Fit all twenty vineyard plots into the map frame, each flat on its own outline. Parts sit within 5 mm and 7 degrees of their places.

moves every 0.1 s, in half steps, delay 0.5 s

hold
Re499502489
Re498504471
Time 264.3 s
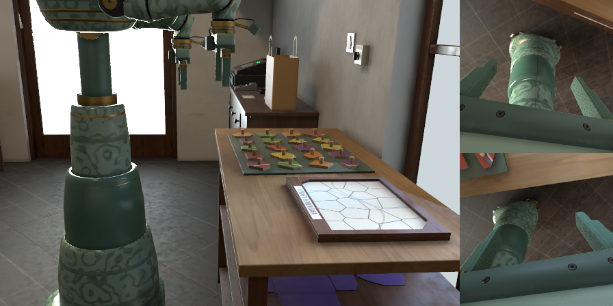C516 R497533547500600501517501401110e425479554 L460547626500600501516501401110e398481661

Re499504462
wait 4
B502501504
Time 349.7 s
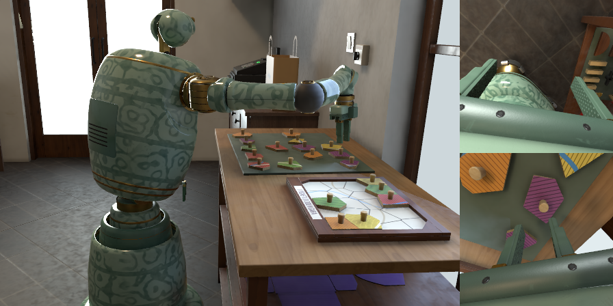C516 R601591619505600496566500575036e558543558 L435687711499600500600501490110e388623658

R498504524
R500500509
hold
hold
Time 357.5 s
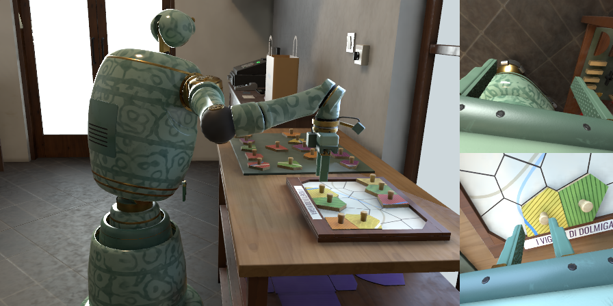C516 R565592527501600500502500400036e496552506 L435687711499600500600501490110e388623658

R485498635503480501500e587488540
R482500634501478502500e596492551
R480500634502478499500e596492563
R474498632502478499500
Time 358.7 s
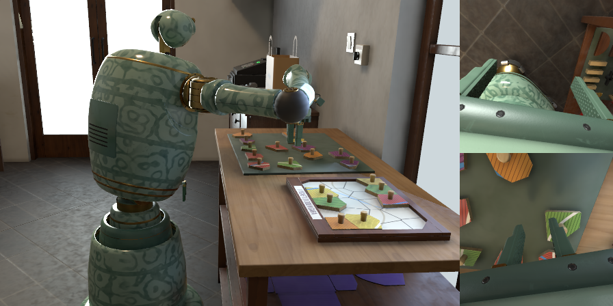C516 R555590606500600500545500411036e545545535 L435687711499600500600501490110e388623658

R444500624502478499500
R441504623502478499500
R438508621503478501500
R436510617503480501500e472514629
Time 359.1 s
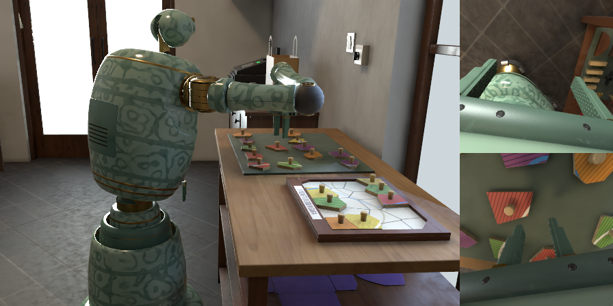C516 R546590632500600500558500419036e559544561 L435687711499600500600501490110e388623658

R435514613502480499500e462518623
R439514599502482499500e459518606
R448514583502484499500
R464510558503488501500
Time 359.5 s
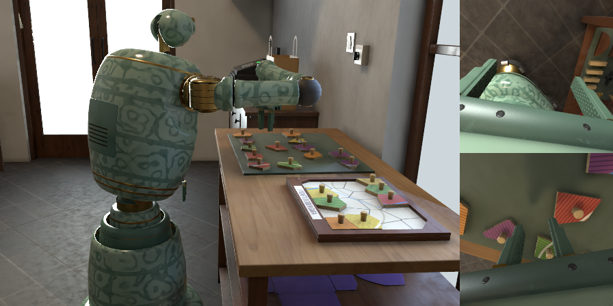C516 R534591658500600499571499429036e561543591 L435687711499600500600501490110e388623658

R478506533
R491502517
R499500505502498499500
hold
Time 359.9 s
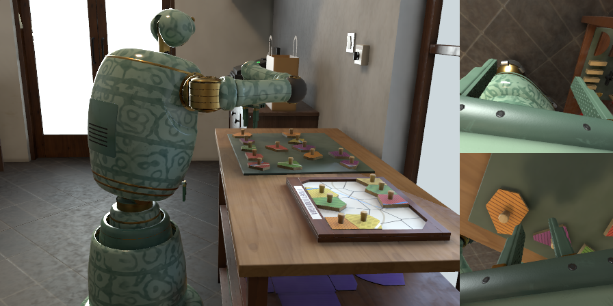C516 R521593681500600499580499440036e554546617 L435688711499600500600501490110e388623658

hold
hold
hold
R499506498
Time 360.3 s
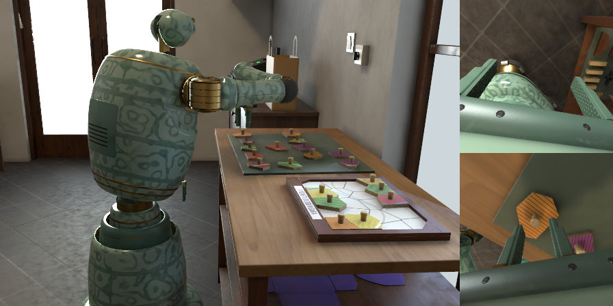C516 R515595689500600500583500444036e549547626 L435687711499600500600501490110e388623658

R499516498
R500524500
R498528501
R497522499
R499514498500500500464
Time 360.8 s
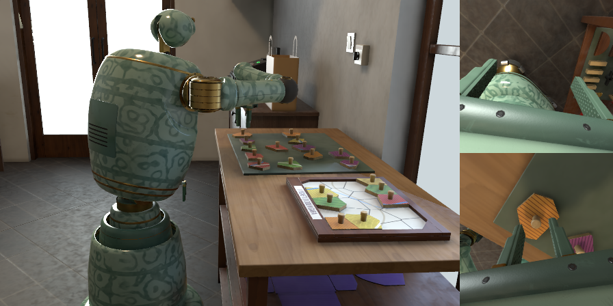C516 R515595690500600501584500445036e550547625 L435687711499600500600501490110e388623658

hold
R500502500
hold
R499498498
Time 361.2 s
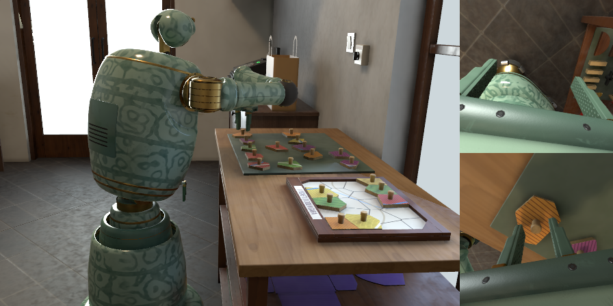C516 R515600690500600501583500445036e549550625 L435687711499600500600501490110e388623658

R499486498
R499470498
R503452494500502500500
R510444481500508500500e511464482
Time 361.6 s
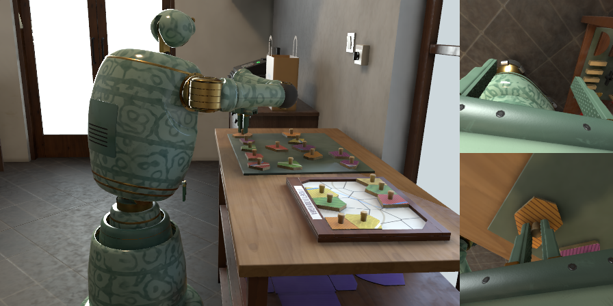C516 R515601690500600501583500445014e549552625 L435687711499600500600501490110e388623658

R520448459500516500500
R531460437500524500500
R543478413498532501500
R553492399498540501500
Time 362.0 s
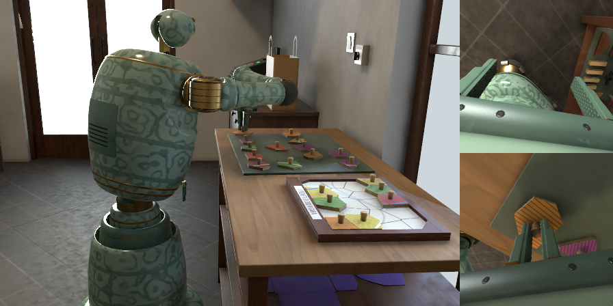C516 R515598689500600501583500445014e550550625 L435687711499600500600501490110e388623658

R557498389498542501500e536496378
R557500387500544500500
R558500384498544501500
R558500384498544501500
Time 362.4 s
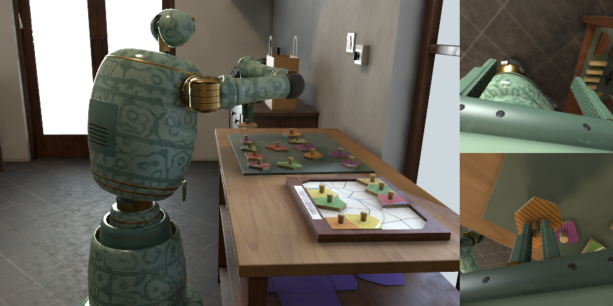C516 R520588679501600501575500434014e554542618 L435687711499600500600501490110e388622658

R558500384498544501500
R556502385497544499500
R557500387497544499500
R559500386497544499500
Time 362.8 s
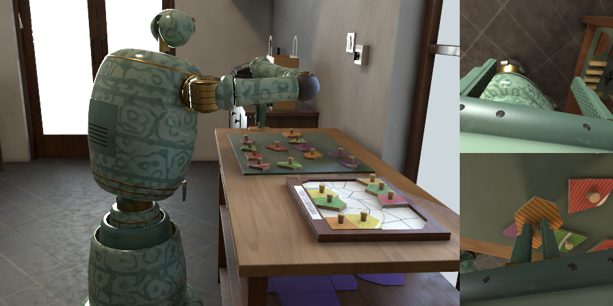C516 R532588657500600502552501415014e561540593 L435687711499600500600501490110e388623658

R558500384498544501500
R558500384498544501500
R558500384499544498500
R559500386499544498500
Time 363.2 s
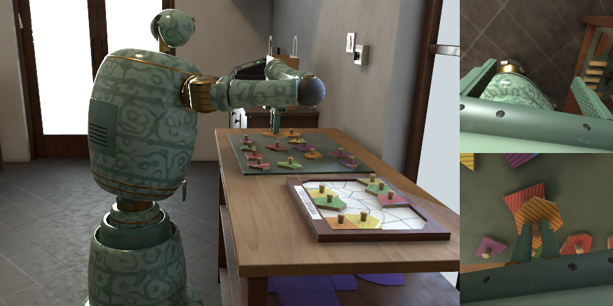C516 R544588633500600501523501403014e559540565 L435687711499600500600501490110e388623658

R559500386497544499500
R559500386498544501500
R558500384498546501500
R558500384497544499500e452512461
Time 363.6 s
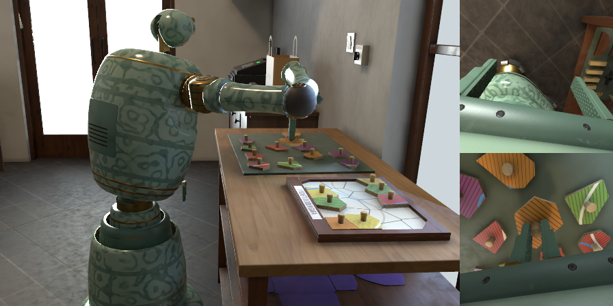C516 R557588610500600501491501400014e549543540 L435687711499600500600501490110e388623658

R558500384499544498500e456512467
R558500384499544498500e466508476
R558500384497544499500e478506485
R558502388497542499500e486504492
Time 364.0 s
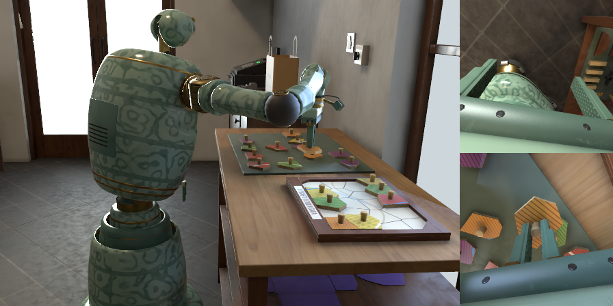C516 R569588586500600501461501408014e536546525 L435687711499600500600501490110e388623658

R552506401499538498500e496502498
R540508417499532498500e496502498
R528510440499522498500e500504500
R518510462497514499500
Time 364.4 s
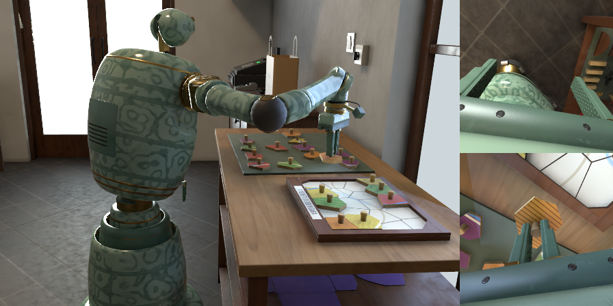C516 R581588563500600501434501425014e526548518 L435687711499600500600501490110e388622658

R511512482
R504508495
R500506500
hold
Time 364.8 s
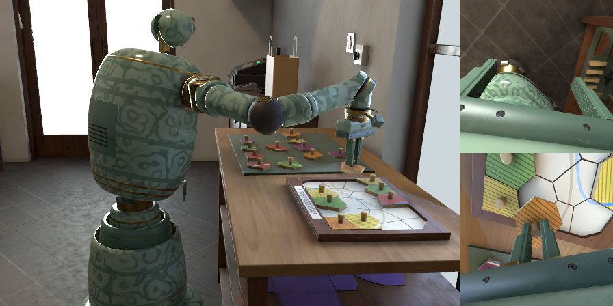C516 R591589544500600501417501444014e525549517 L435687711499600500600501490110e388622658

R499502498
hold
hold
R498498501
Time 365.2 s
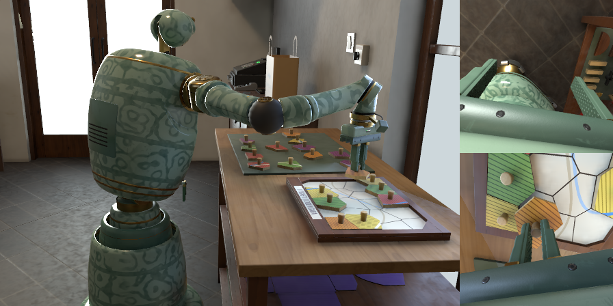C516 R593591541501600500415501447014e525549517 L435687711499600500600501490110e388623658

R498500501
R497508499
R496518498
R496522498502502499500
R499520498
R499518498
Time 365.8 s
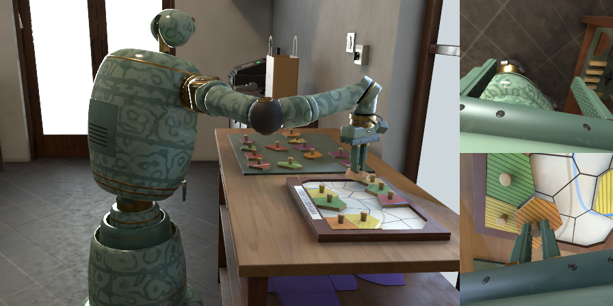C516 R593592541501600500415501447014e525549517 L435687711499600500600501490110e388623658

R500514500
R501512502
R504510502
R504506502
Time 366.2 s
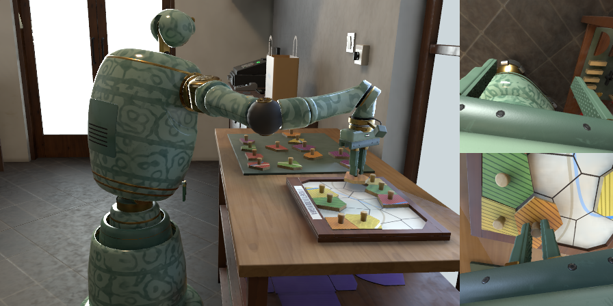C516 R593595540501600500415501448014e524550516 L435687711499600500600501490110e388623658

R501504502
hold
hold
hold
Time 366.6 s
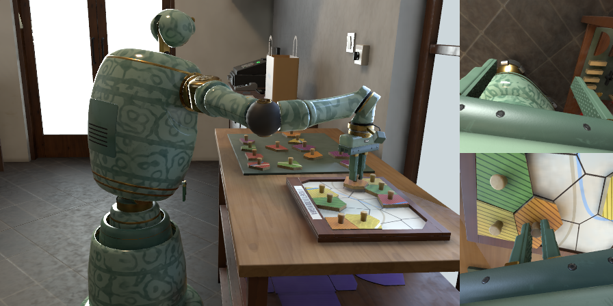C516 R593599540501600501414501448014e524550516 L435687711499600500600501490110e388623658

R500500500500500500522
hold
hold
hold
